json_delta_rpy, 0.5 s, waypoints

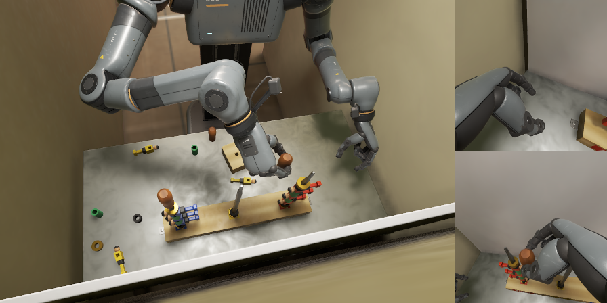R 555 54 378, -8 64 -76, 99 -5 -14, 13, tips 16 25 123, 25 64 125, 6 45 64, -13 42 57. L 481 336 151, 38 -43 -82, -63 -77 11, 32, tips 17 -13 123, 27 -80 125, 6 -44 75, -13 -40 66. Camera 770 -117 949, -40 8 -91, 10 99 4

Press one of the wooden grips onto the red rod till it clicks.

{"right": {"position": {"x": 26.4, "y": 36.8, "z": 39.8}, "rotation": {"roll": 0.1, "pitch": -0.5, "yaw": -1.0}, "grip": 0.00, "thumb": {"thumb_x": 3.5, "thumb_y": 15.4, "thumb_z": -3.4}, "index": {"index_x": -1.0, "index_y": -15.6, "index_z": -5.2}, "middle": {"middle_x": 0.0, "middle_y": 0.1, "middle_z": 0.0}, "ring": {"ring_x": 0.2, "ring_y": -0.7, "ring_z": 0.7}}, "left": {"position": {"x": -0.1, "y": 0.2, "z": -0.2}, "rotation": {"roll": -0.1, "pitch": 0.0, "yaw": 0.0}, "thumb": {"thumb_x": 0.1, "thumb_y": 0.2, "thumb_z": 0.0}, "index": {"index_x": -0.3, "index_y": -0.1, "index_z": 0.0}, "middle": {"middle_x": 0.0, "middle_y": 0.0, "middle_z": 0.1}, "ring": {"ring_x": -0.2, "ring_y": 0.1, "ring_z": -0.5}}}
